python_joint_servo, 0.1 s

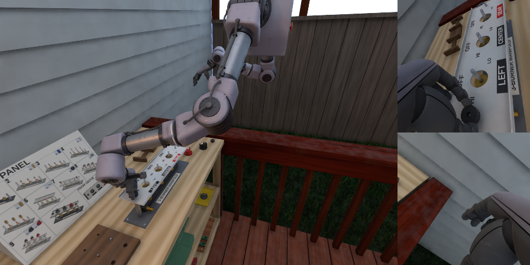R joints -13 21 129 14 -78 13, 399 -330 285, 0 0 -100, 100 0 0, 96, tips 15 -12 123, 26 105 124, 5 106 125, -16 106 122, -40 102 103. L joints -1 47 69 87 -68 -86, 363 529 130, 0 1 -100, -54 84 1, 10, tips 16 -29 124, 22 -64 125, 5 -45 63, -12 -43 56, -28 -40 51. Torso joints 692. Base. Camera -85 947 686, 33 -80 -49, -93 -36 -4
right.servo_j([-0.230, 0.364, 2.257, 0.238, -1.358, 0.231])
right.gripper.move(0.096)
right.move_thumb(0.015, -0.012, 0.123)
right.move_index(0.026, 0.105, 0.124)
right.move_middle(0.005, 0.106, 0.125)
right.move_ring(-0.016, 0.106, 0.122)
right.move_little(-0.040, 0.102, 0.103)
left.servo_j([-0.015, 0.826, 1.209, 1.519, -1.186, -1.494])
left.gripper.move(0.010)
left.move_thumb(0.016, -0.029, 0.124)
left.move_index(0.022, -0.064, 0.125)
left.move_middle(0.005, -0.045, 0.063)
left.move_ring(-0.012, -0.043, 0.056)
left.move_little(-0.028, -0.040, 0.051)
torso.move(0.692)
base.move(0.000, 0.000, 0.000)

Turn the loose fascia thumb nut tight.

right.servo_j([-0.229, 0.366, 2.257, 0.240, -1.359, 0.232])
left.servo_j([0.282, 0.707, 0.914, 1.282, -1.604, -2.001])
left.gripper.move(0.000)
left.move_thumb(0.016, -0.040, 0.121)
left.move_index(0.021, -0.054, 0.122)
left.move_little(-0.027, -0.040, 0.051)
